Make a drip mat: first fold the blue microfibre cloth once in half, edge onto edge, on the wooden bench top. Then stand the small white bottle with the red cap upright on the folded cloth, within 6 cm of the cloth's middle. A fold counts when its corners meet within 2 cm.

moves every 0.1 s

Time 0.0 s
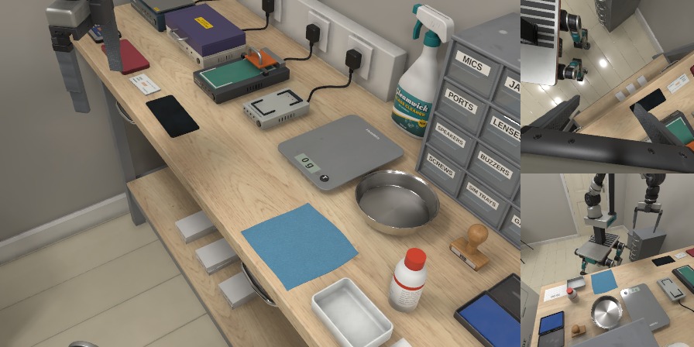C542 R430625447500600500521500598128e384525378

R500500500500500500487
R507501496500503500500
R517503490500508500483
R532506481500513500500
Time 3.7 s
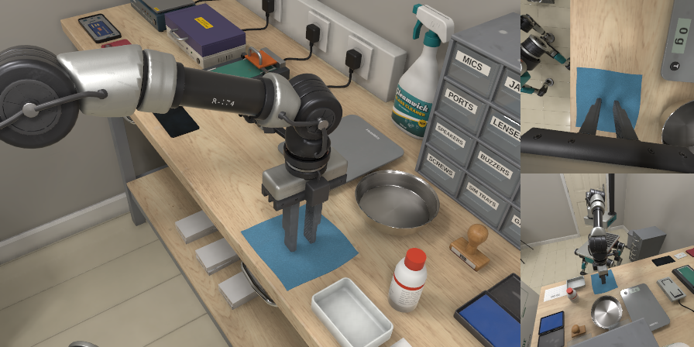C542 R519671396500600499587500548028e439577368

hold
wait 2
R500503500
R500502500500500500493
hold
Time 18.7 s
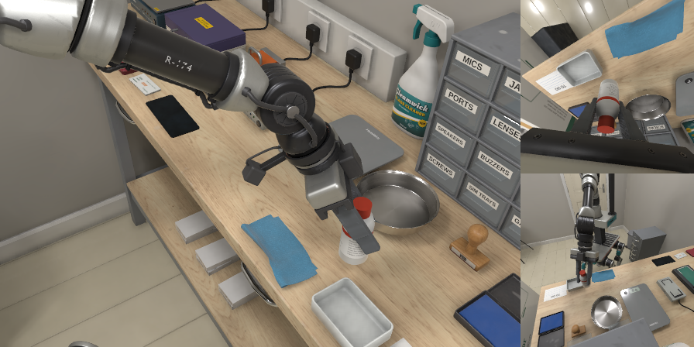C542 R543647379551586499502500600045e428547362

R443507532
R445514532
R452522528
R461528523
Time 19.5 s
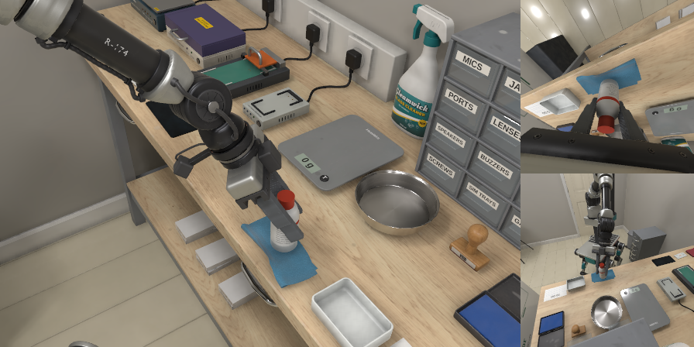C542 R517658394550586499502500600045e415542375

hold
R499504500
hold
hold
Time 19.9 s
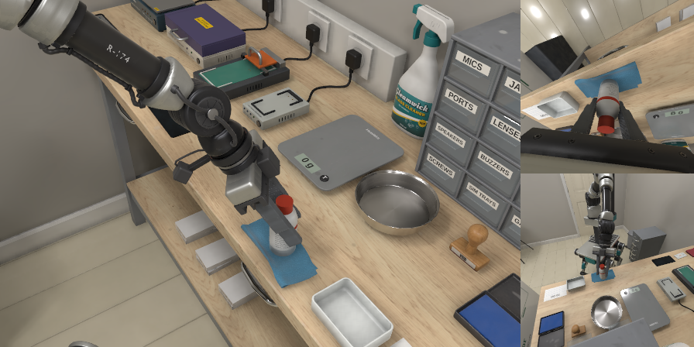C542 R516661394550586499502500600045e415543376

hold
R500501500500500500531
hold
hold
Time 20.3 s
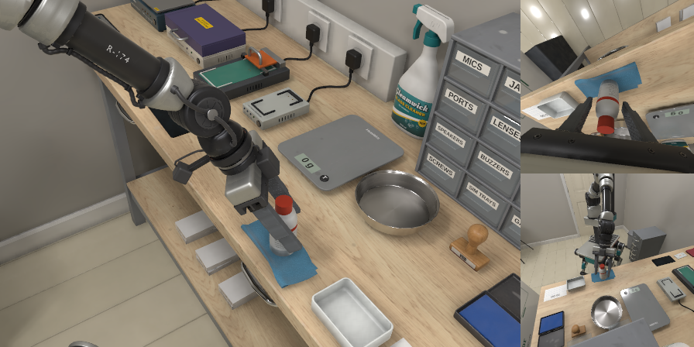C542 R516661394550586499502500600076e415543376

hold
R500493500
R500482500
R500466500
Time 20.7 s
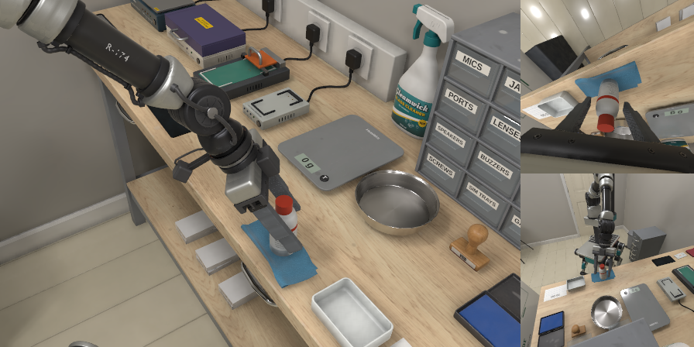C542 R516659394550586499502500600076e415542376

R499450500
R497439499
R493434497
R488440493
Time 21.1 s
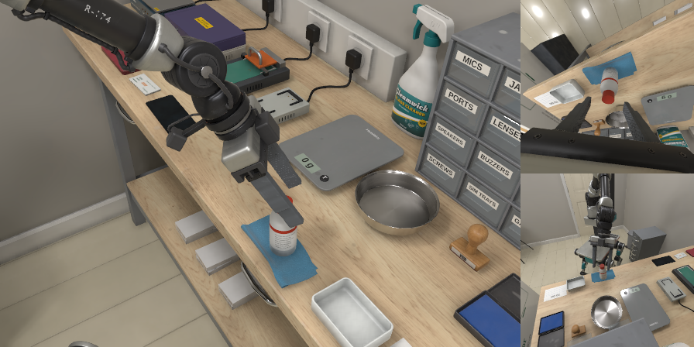C542 R516642394550586499502500600076e409533371

R482454490
R481471489
hold
hold
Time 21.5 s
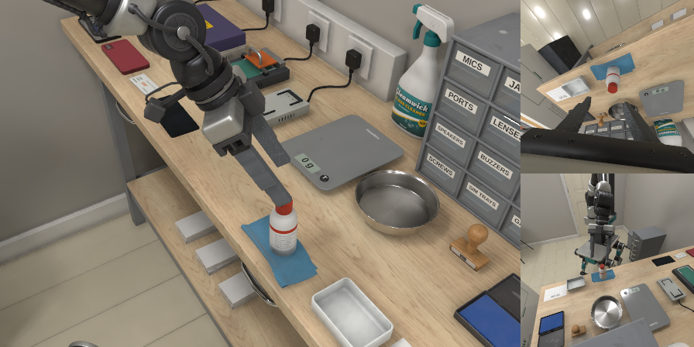C542 R511630391550586499502500600076e402526366

R498499499
hold
hold
hold
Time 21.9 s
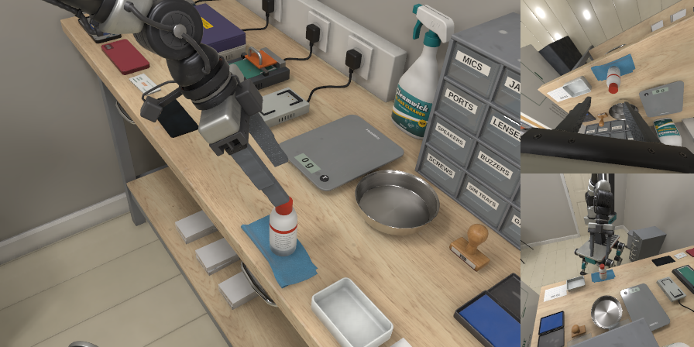C542 R510630391550586499502500600076e402525366

hold
hold
hold
hold
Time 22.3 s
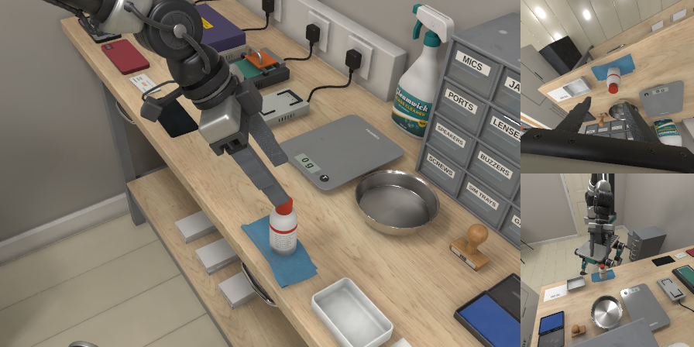C542 R510630391550586499502500600076e402525366

done
